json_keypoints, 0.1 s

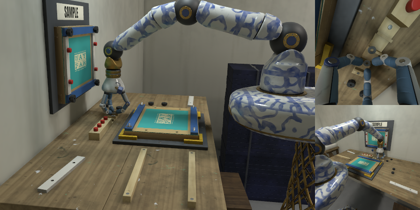R 668 -109 15, 1 0 -100, 100 1 1, 24, tips 0 -20 132, 17 10 133, -17 10 133. Base. Camera 362 1056 384, 10 -96 -27, -99 -12 3
{"arm": {"points": [666.6, -109.2, 135.0, 646.0, -109.8, 14.8, 689.8, -109.1, 15.3], "thumb": [0.0, -20.0, 132.3], "index": [17.2, 9.8, 132.7], "middle": [-17.3, 9.7, 132.9]}, "base": [0.0, 0.0, 0.000]}

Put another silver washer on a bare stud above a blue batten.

{"arm": {"points": [666.0, -109.0, 131.6, 645.6, -109.6, 11.4, 689.3, -109.0, 11.9], "index": [17.6, 9.4, 132.7], "middle": [-17.7, 10.1, 132.9]}, "base": [0.1, 0.1, 0.000]}
